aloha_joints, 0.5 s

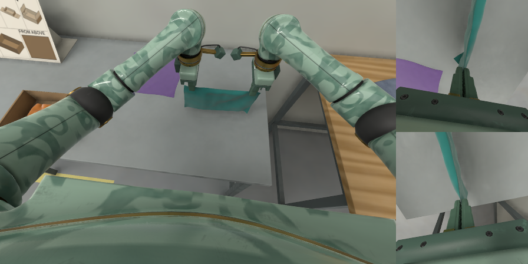R joints 62 22 -60 82 98 -123 1, 524 -134 941, 4 -1 -100, 100 2 4, 2. L joints 56 10 -50 80 92 -134 8, 519 77 944, 6 -1 -100, -100 -1 -6, 2. Torso joints 383. Base. Head 7 63. Camera 114 7 1400, 45 5 -89, 12 -99 0
[0.977, 0.177, -0.864, 1.404, 1.599, -2.336, 0.138, 0.02, 1.090, 0.380, -1.052, 1.436, 1.716, -2.147, 0.013, 0.02, 0.383, 0.000, 0.000, 0.000, 0.120, 1.099]

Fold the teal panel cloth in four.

[0.854, 0.256, -0.889, 1.596, 1.452, -2.249, 0.139, 0.01, 0.985, 0.428, -1.073, 1.605, 1.551, -2.055, 0.056, 0.00, 0.383, 0.000, 0.000, 0.000, 0.120, 1.099]
